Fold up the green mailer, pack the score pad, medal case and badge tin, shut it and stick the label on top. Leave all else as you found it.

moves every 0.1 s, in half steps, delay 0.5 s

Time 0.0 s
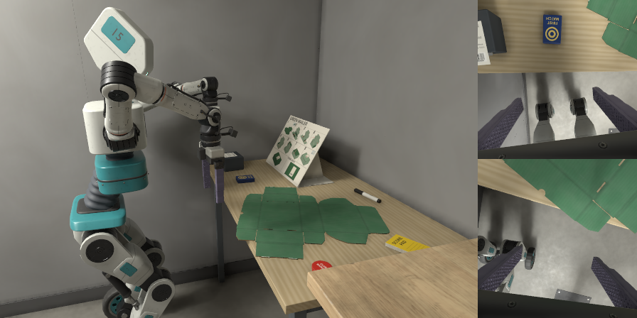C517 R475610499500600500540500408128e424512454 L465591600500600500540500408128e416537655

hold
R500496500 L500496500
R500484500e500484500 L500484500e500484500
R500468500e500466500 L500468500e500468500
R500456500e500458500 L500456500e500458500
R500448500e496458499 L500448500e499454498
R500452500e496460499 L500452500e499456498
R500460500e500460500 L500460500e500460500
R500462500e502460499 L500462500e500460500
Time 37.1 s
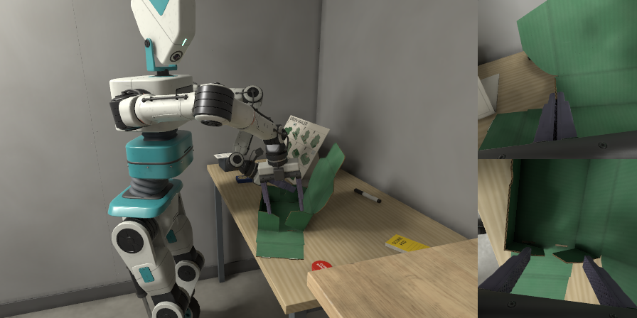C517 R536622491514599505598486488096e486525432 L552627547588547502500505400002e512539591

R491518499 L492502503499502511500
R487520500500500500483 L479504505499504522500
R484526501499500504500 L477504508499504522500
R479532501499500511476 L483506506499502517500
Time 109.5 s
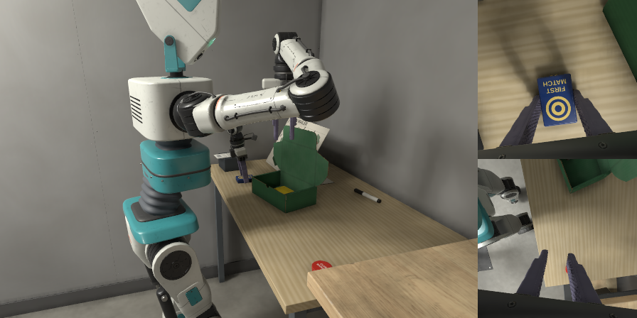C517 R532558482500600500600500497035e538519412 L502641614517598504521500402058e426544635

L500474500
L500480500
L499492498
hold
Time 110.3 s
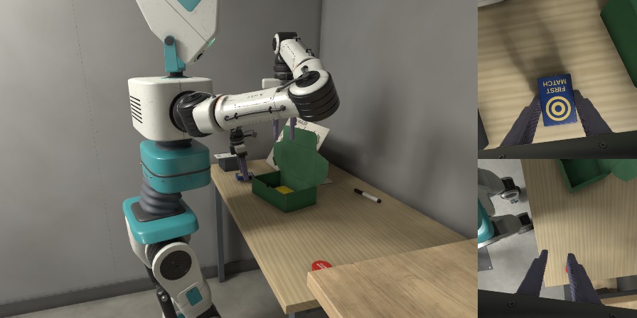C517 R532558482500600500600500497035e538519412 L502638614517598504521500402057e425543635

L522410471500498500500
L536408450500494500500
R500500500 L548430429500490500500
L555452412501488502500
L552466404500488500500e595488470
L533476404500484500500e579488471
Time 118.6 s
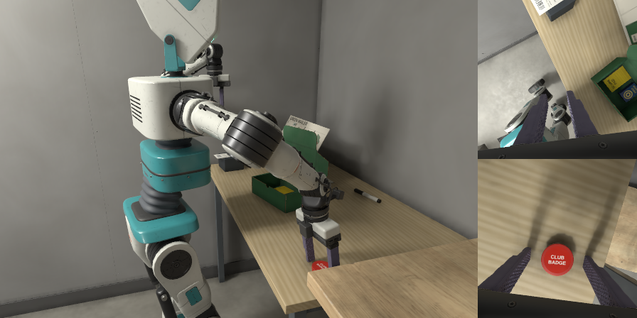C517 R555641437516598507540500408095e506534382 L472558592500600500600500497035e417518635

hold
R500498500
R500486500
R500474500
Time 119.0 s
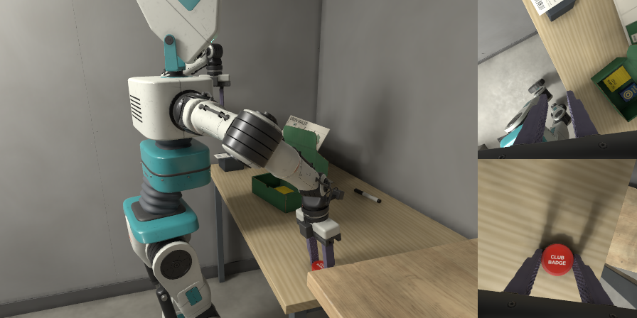C517 R555641437516598507540500408055e506534382 L472558592500600500600500497035e417518635

R500480500
hold
hold
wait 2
R498456513
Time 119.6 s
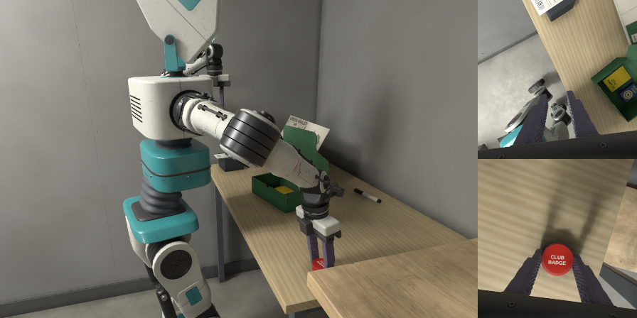C517 R555638437516598507540500408055e504533381 L472558592500600500600500497035e417518635

R498416530
R494416557500498500500
R490436584
R490456602500496500500
R490470609500496500500
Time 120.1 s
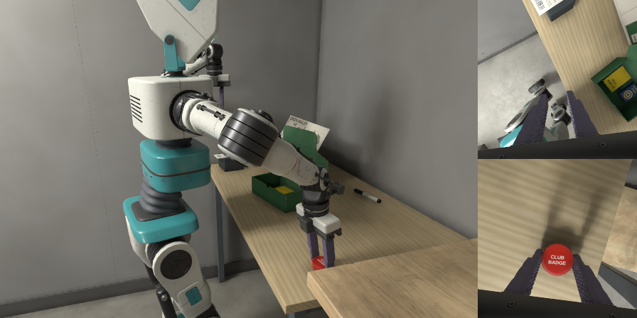C517 R555637437516599507540500408055e503532381 L472558592500600500600500497035e417518635

R487480612501496502500e597516562
R487484612501496502500e598506577
R490486613e593504587
R489488611500498500500
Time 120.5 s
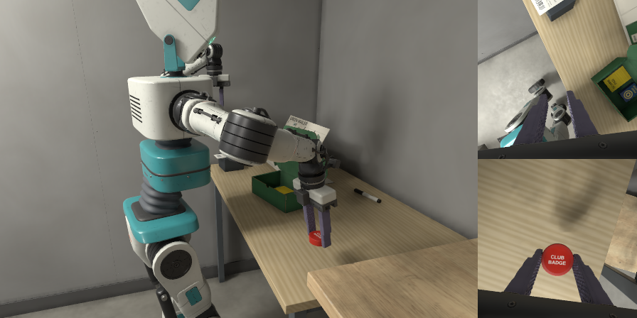C517 R553620451516598507541500409055e510534384 L472558592500600500600500497035e417518635

R487488612502496499500
R488488614502496499500
R488488614
R490486613502498499500
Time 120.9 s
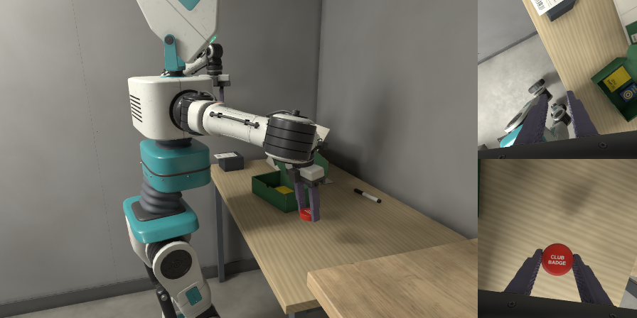C517 R551616473515599507543500410055e526536396 L472558592500600500600500497035e417518635

R489486611502496499500
R487488612e521496613
R488488614502496499500e512490612
R490488613
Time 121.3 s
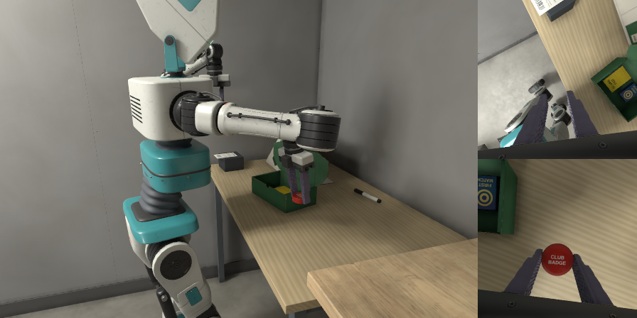C517 R548613501515599507545499411055e546538425 L472558592500600500600500497035e417518635

R489488611500496500500
R489488611502496499500
R488492614502496499500
R489498611502496499500
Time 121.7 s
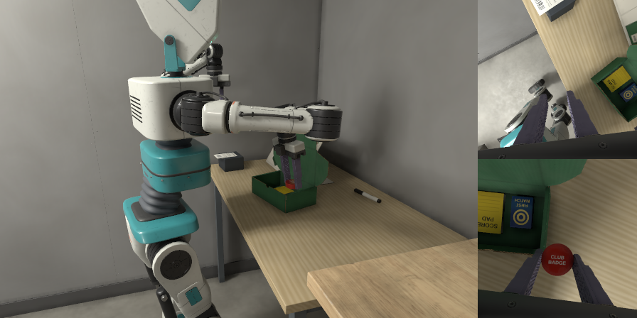C517 R546610526515599507547499412055e551537451 L472558592500600500600500497035e417518635

R491510594e467502585
R493522574504498499500
R497532547
R500538525
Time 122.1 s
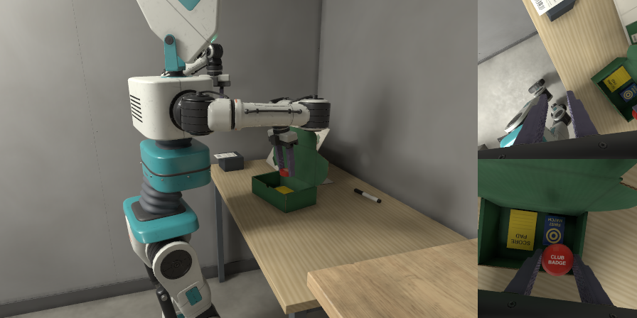C517 R543608550515599508549499413055e548537475 L472558592500600500600500497035e417518635

R501524510
hold
hold
R500538500
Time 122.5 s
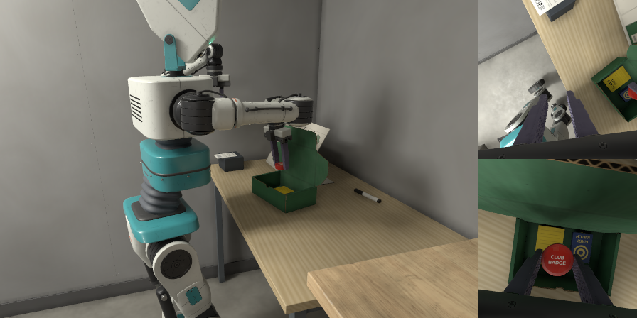C517 R541611570515599508551500414055e541539490 L472558592500600500600500497035e417518635

R500578500
R498592501
R498582501e487540506
R500558500e491524505
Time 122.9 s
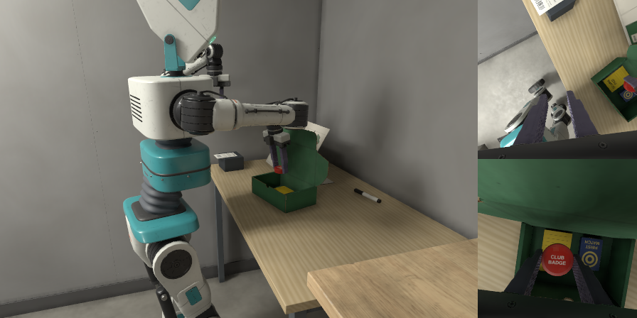C517 R541615572515598509551500414055e540541491 L472558592500600500600500497035e417518635

R500532500
R500516500
R500510500500500500513
hold
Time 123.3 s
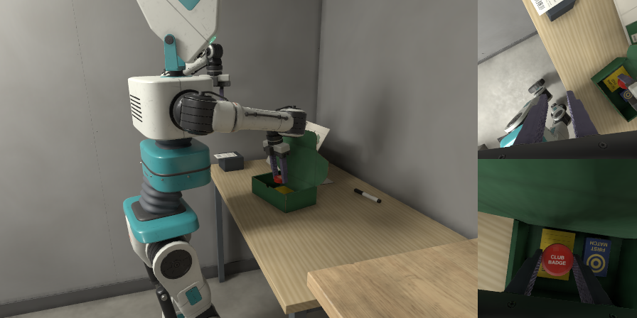C517 R541631572515599509551500414055e538551493 L472558592500600500600500497035e417518635

hold
hold
hold
hold
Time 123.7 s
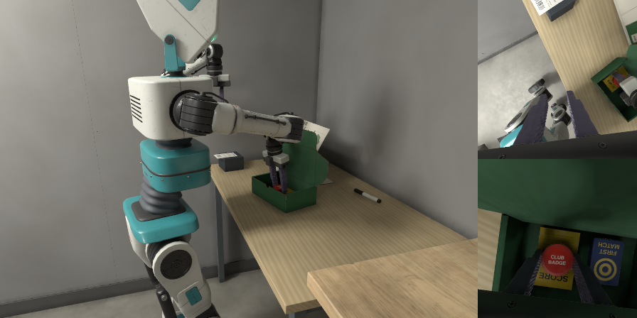C517 R541637572515598509551500414055e537553493 L472558592500600500600500497035e417518635

hold
hold
R500456500 L537502496497492499500
R501412497 L575504492497486499495
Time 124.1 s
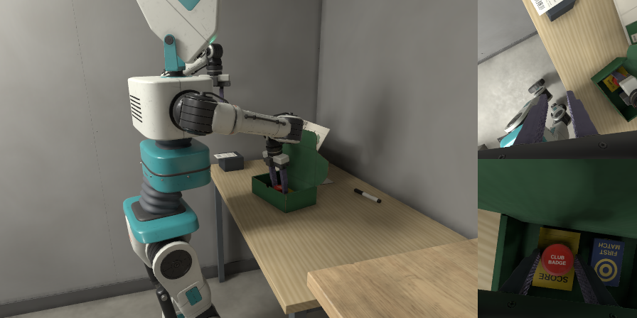C517 R541638572515598509551500414068e537553493 L472558592500600500600500497035e417518635

R504392492500498500500e521440487 L590504486496484499500e568484490
R504396482498492501468 L589504487495484497500
R507404464496470501500 L587504490496482495500
R512418443495448504500 L587506490496482495500
R523438423493438504500 L591506488494480496500
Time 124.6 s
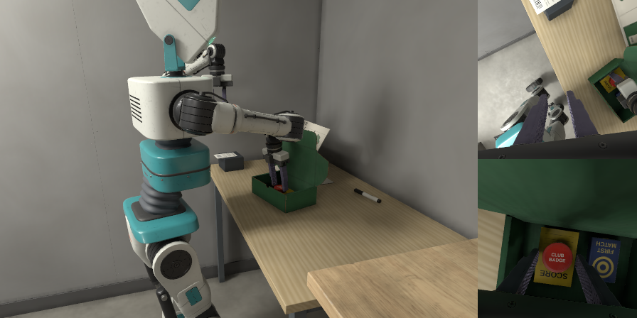C517 R541628572515598509551500414068e539548492 L480558591500600499600500502035e424517634

R530452414493434504500 L589506489492476496500
R537452416495434504500e524474408 L589502489492474496500e530498488
R543446420497434503500e517472412 L589500489492474496500e554494473
R552440428499432503500e510476423 L589494489493476498500e561494467
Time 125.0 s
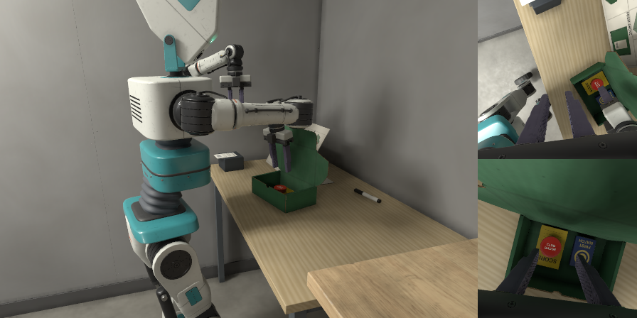C517 R543607564512599511568499427047e545537482 L499559588502600495599499515030e438515631

R563440437501432504500e504482437 L589494487495480497500
R574442452501434504500e501484464 L589496487495484497500
R581448464503434501500e499484485 L587498488495484497500
R583462476504432499500 L579502490495486497500
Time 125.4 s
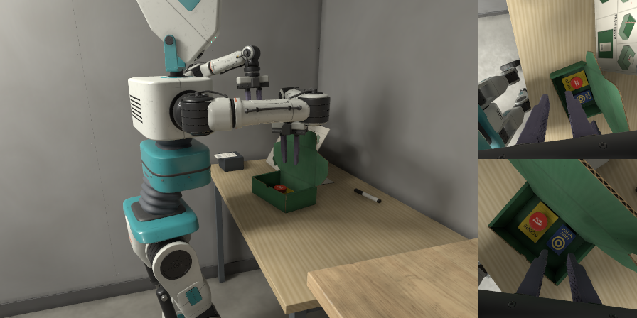C517 R550596546505599512595499469036e551532463 L518560586505599490594499534030e451514625

R579478484506436498500 L569504492497490497500
R561496492504456499500 L556512492499494498500
R540508499502478499500 L542516494
R523520501 L527518497
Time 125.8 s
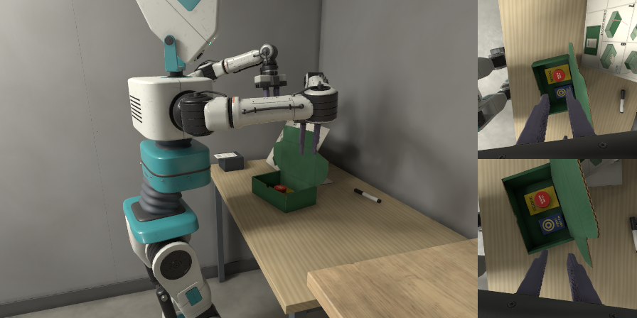C517 R566583534495599514598502519036e551528453 L538559583507599486589500546030e465513616

R515528501 L515518499
R506520500499500498500
L502504499
L500500500
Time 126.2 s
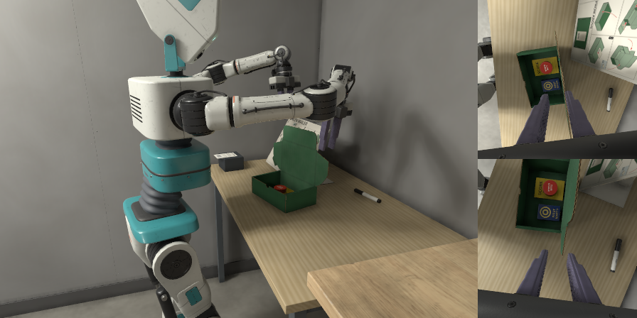C517 R579580532490598515587501550036e551528456 L549561581508599485586501551030e472514608

hold
L500502500
L500522500502500499500
L500542500504500499486
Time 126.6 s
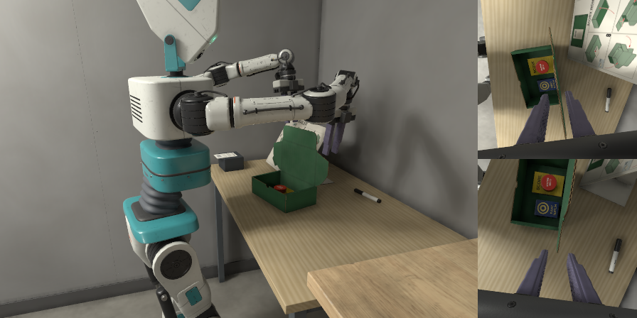C517 R581585532491598515586501551036e551530458 L552564581508599485586500551030e475515606

L501544502504500501500
L501532502503500503470
L499518498
hold
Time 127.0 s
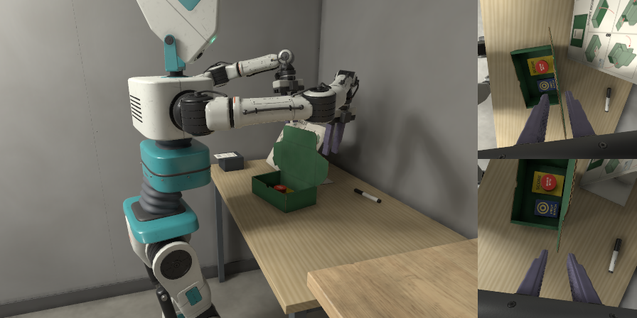C517 R581585532491598515586500551036e551530458 L552566581509599486586500551030e475516606

L500502500
L500502500501500497500
L495504497507500489500
L487508494514500478500
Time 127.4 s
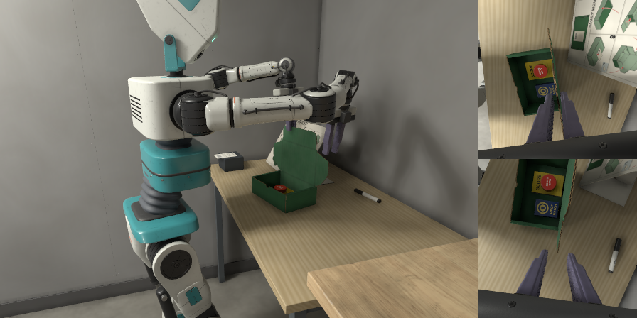C517 R581585532491599515586500551036e551530458 L552573581508599488586500551004e475519607

L480514490521500468500
L477520487525500460500
R503502501 L474526486528500457500
L472532486532500451500
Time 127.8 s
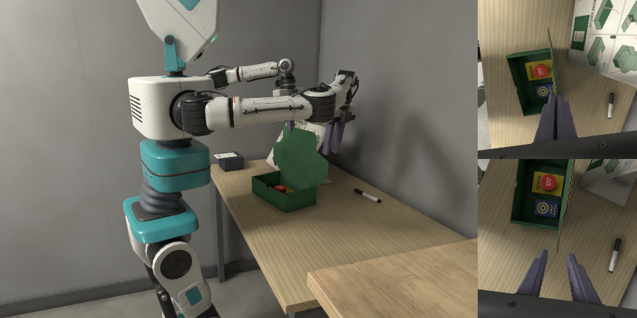C517 R581585532491598515586500551036e551530458 L552573581511599490586495551002e473519609

L472538486535500446500
L475540489535500446500e499504503
L482538491531500454500e525492481
L488534496522500465500e534500476
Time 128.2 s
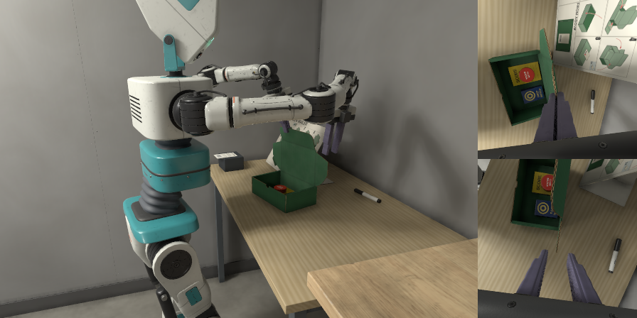C517 R581584532491598515586500551036e551530458 L547574578541591508579461547002e461517620

L493532498517500475500e533520480
L492530496516500478500e549498456
L491534497511500484500e555462437
L491540497503500497500e541462446
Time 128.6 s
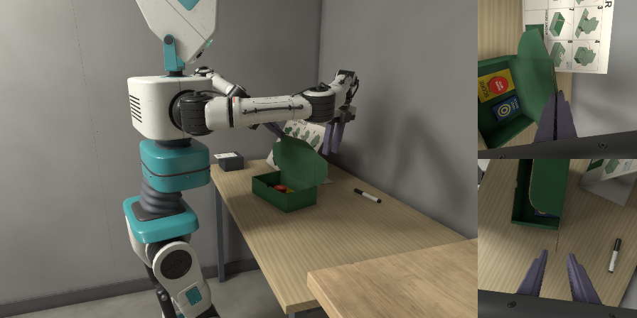C517 R581584532491598515586500551036e551530458 L543578575573562527554422532002e458518622

L491546497e526478459
L493552498e521488468
L496548499494500513520e513492477
L496538501
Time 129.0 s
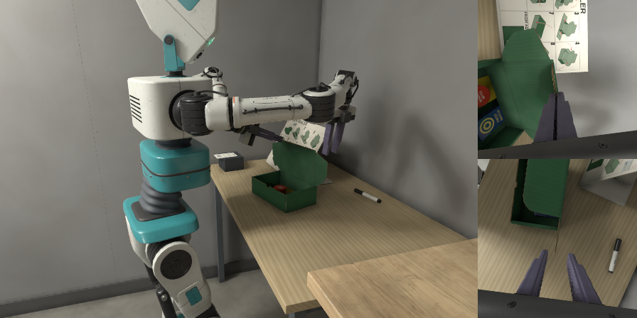C517 R581584532491599515586500551036e551530458 L540581574587534535529406518002e471516611

hold
hold
hold
L501504502497498503500
